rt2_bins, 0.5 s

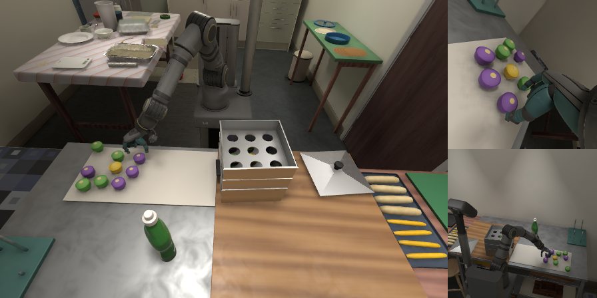R 423 -287 951, 0 1 -100, 11 -99 -1, 38, tips 13 5 105, 13 74 105, 5 37 62. Base. Camera 959 38 1554, -69 2 -73, -2 100 4

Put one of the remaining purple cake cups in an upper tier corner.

0 128 128 124 128 128 128 135 128 128 128 128 128 128 128 128 128 128 128 128
